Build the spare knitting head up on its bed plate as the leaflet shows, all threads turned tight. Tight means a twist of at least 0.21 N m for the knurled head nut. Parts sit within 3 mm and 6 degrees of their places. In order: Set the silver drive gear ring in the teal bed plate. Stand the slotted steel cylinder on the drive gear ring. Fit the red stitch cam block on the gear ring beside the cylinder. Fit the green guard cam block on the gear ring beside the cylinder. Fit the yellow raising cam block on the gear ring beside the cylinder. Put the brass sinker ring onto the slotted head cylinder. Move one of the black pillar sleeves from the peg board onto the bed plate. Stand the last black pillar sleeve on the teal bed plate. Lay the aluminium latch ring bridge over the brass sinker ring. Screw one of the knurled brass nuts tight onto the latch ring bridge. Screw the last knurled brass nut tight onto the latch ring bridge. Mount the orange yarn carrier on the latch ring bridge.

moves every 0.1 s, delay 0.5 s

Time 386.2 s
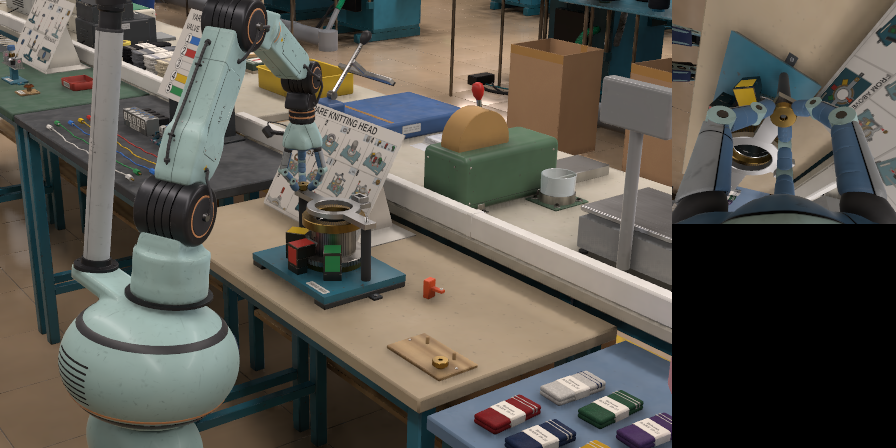C521 R483694811500600500593500537023t500480645i516510644m484511645e455589741

R499498500500559501500
R499499500500559500500
R499499500500559500500
R499498500500546500500
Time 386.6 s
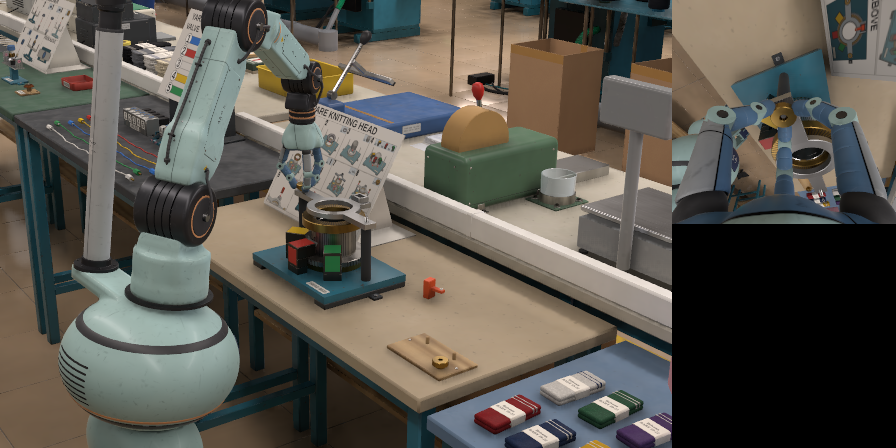C521 R483694811500600500587500450023t500480645i516510644m484510645e455589740

R499498500500523500500
hold
Rt500518491m522482483
hold
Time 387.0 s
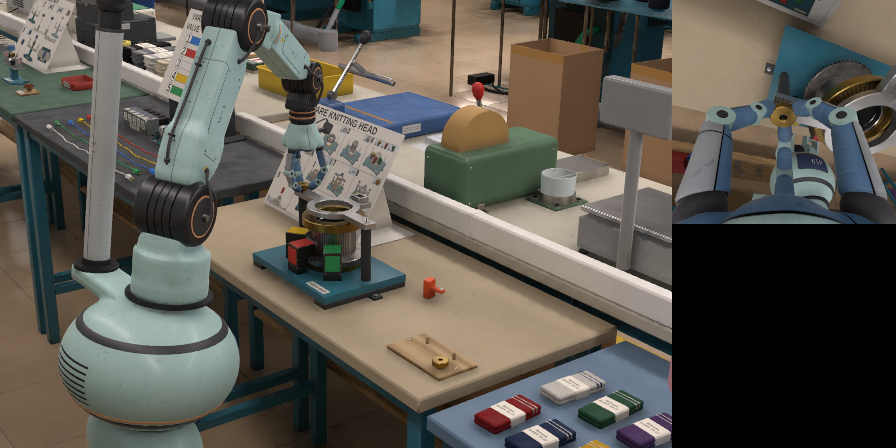C521 R483694811500600500516500401023t500480645i516509644m484510645e455589740

Rt500509496i488494494m512490493
R500497501t500500499i499500500m501500500
R500496501500486500500t500498500i502501500m498501500
R500496501500463500500t500496500i503502500m497502500
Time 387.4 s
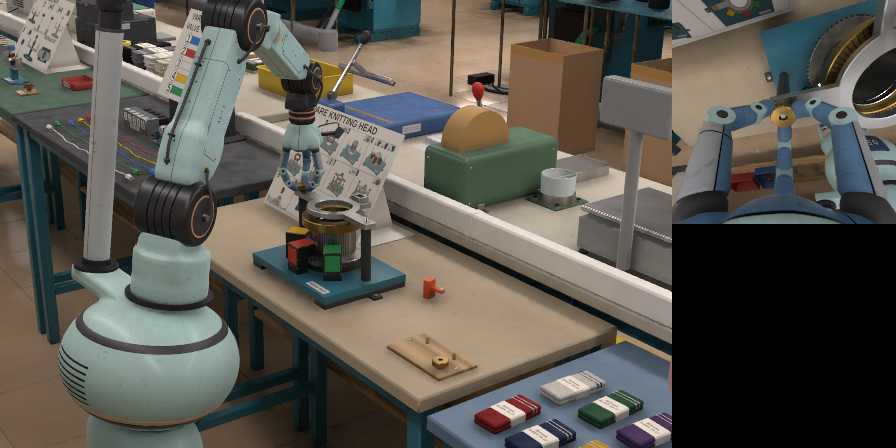C521 R483694811500600500485500401023t500480645i516509644m484510645e455589740

R499498500500447500500i503501499
R499500499500442500500t500498500
R500501499500441500500m499501500
R500500500500441500500t500499500i502501501m497501500
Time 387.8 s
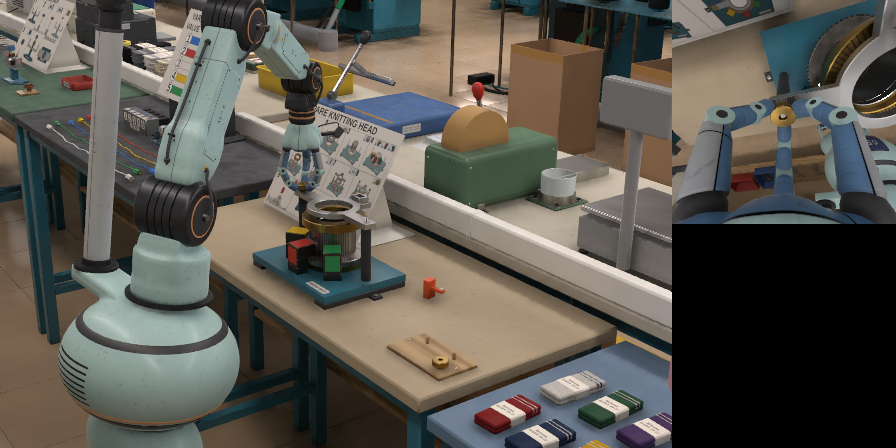C521 R483693811500600500493500400027t500478645i518511645m482511646e455589740

R500500500500441500500t500498501i502501502
R500500500500441500500t500498501i503502502m497501501
R500500500501441500500t500498501m498501501
R500500500501442500500i502501500
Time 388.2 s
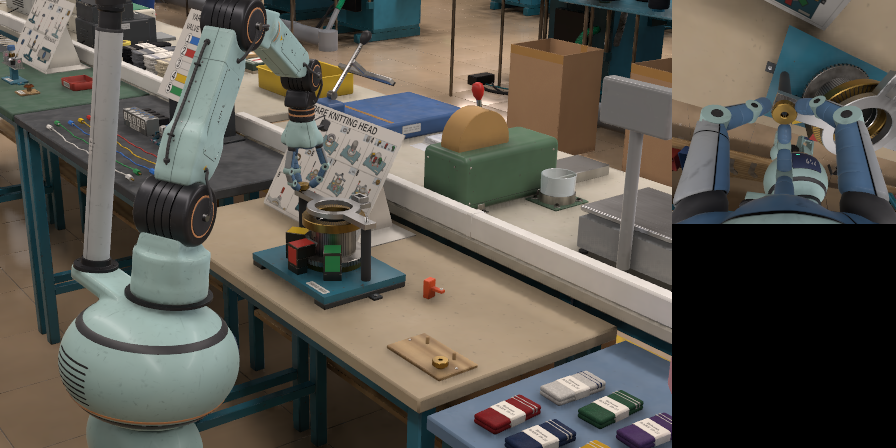C521 R483693811500600500562500421032t500475645i520512644m480512646e455588740

R501500500500441500500t500499500m499501500
R501500500500440499500t500499500
R500500500500441499500m499500500
R499500500500442500500m499500500
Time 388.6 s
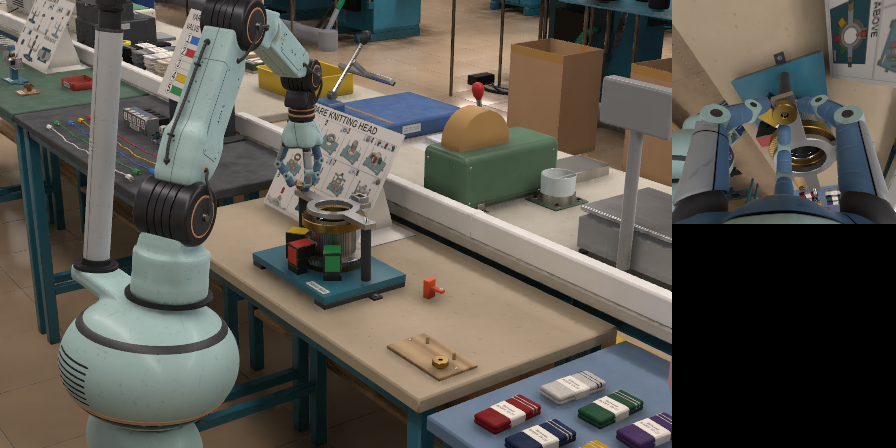C521 R483693811499600500600501499037t500473646i523513646m477513646e455588740

R500500500500441500500
R501500500500441500500
R500500500500441500500
R500500500500442499500
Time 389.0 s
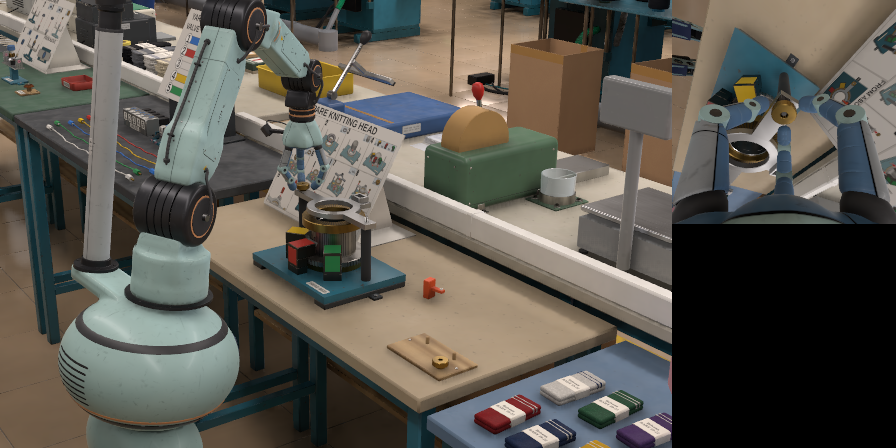C521 R483693811500600501554500584040t500472646i524514646m476514646e455588740

R500500500500441499500
R500500500500441500500
R500500500500441500500
R500500500500440500500
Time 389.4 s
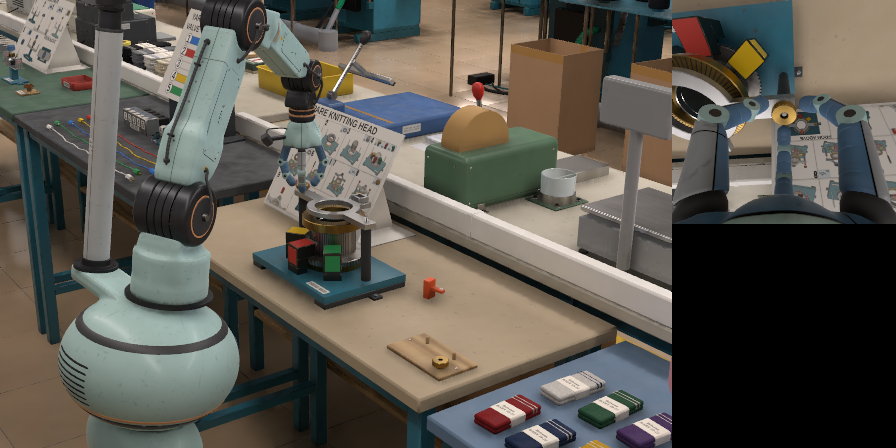C521 R483693811499600500468499595041t500472646i524514646m475514646e455588740

R499500500500441499500
R500500500501441499500
R500501500501441500500t500502499i497498499m503498499
R500502500500441500500t500510497i488493496m513493495
